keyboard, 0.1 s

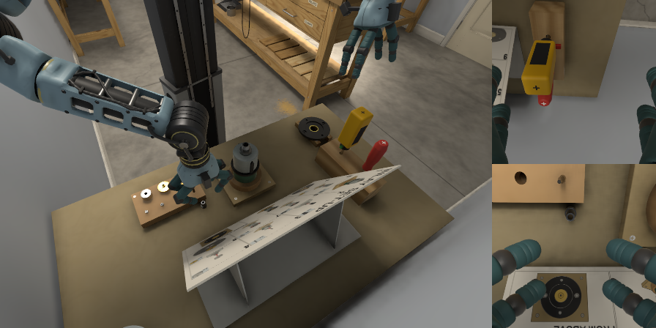R -93 521 306, 0 100 0, 86 0 51, 45, tips 19 -31 115, 19 30 115, -19 31 115, -19 -31 115. L 302 320 550, 17 95 -25, 83 0 55, 112, tips 19 66 131, 19 -66 131, -19 -66 131, -19 66 131. Base. Camera 1442, 2 80 60, 100 -2 0

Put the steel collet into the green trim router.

R> z37 thumb 0 -10 5 index 0 10 5 middle 0 10 5 ring 0 -10 5
